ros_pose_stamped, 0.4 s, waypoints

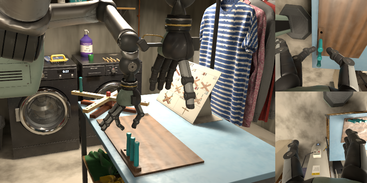R 415 -338 379, 0 0 -100, 0 100 0, 126, tips 0 -75 145, 23 74 147, 0 74 147, -23 74 147. L 431 19 142, -1 1 -100, 100 1 -1, 28, tips 0 24 144, 23 -98 134, 0 -22 146, -23 -102 129. Base. Camera 82 -922 580, 36 89 -29, 93 -37 2
right_pose: {position: {x: 0.4152, y: -0.3380, z: 0.3789}, orientation: {x: 0.000, y: -1.000, z: -0.001, w: 0.001}}
right_gripper: {position: 0.1261}
right_thumb: {thumb_x: 0.0000, thumb_y: -0.0753, thumb_z: 0.1451}
right_index: {index_x: 0.0230, index_y: 0.0736, index_z: 0.1467}
right_middle: {middle_x: 0.0000, middle_y: 0.0736, middle_z: 0.1467}
right_ring: {ring_x: -0.0230, ring_y: 0.0736, ring_z: 0.1467}
left_pose: {position: {x: 0.4310, y: 0.0186, z: 0.1423}, orientation: {x: -0.703, y: -0.711, z: -0.001, w: 0.006}}
left_gripper: {position: 0.0284}
left_thumb: {thumb_x: 0.0000, thumb_y: 0.0239, thumb_z: 0.1443}
left_index: {index_x: 0.0230, index_y: -0.0976, index_z: 0.1335}
left_middle: {middle_x: 0.0000, middle_y: -0.0222, middle_z: 0.1463}
left_ring: {ring_x: -0.0230, ring_y: -0.1024, ring_z: 0.1291}
base: {forward: 0.0000, left: 0.0000, turn_left: 0.000}

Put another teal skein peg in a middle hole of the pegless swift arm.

right_pose: {position: {x: 0.4147, y: -0.3374, z: 0.3791}, orientation: {x: 0.000, y: -1.000, z: 0.000, w: 0.001}}
left_pose: {position: {x: 0.4322, y: -0.0014, z: 0.1429}, orientation: {x: -0.703, y: -0.711, z: -0.001, w: 0.004}}
left_gripper: {position: 0.0290}
left_thumb: {thumb_x: 0.0000, thumb_y: 0.0241, thumb_z: 0.1443}
left_index: {index_x: 0.0230, index_y: -0.1022, index_z: 0.1288}
left_middle: {middle_x: 0.0000, middle_y: -0.0229, middle_z: 0.1457}
left_ring: {ring_x: -0.0230, ring_y: -0.1020, ring_z: 0.1297}
base: {forward: 0.0000, left: -0.0001, turn_left: 0.000}
